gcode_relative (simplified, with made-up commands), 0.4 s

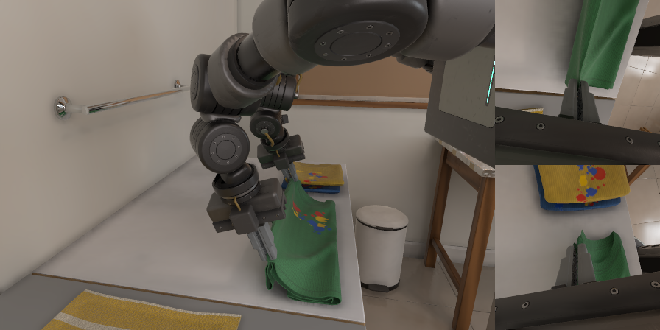R 438 -214 78, -33 -46 -82, -94 10 32, 4. L 486 182 79, -34 -21 -92, -94 11 32, 4. Camera 471 714 384, 9 -95 -29, -100 -9 1

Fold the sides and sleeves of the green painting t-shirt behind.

T1 G91 G1 X21.8 Y-2.8 Z-14.9 A2.2 B5.9 C-0.5 S2.8
T2 G91 G1 X21.8 Y-2.9 Z-14.7 A0.7 B6.0 C-0.1 S2.9
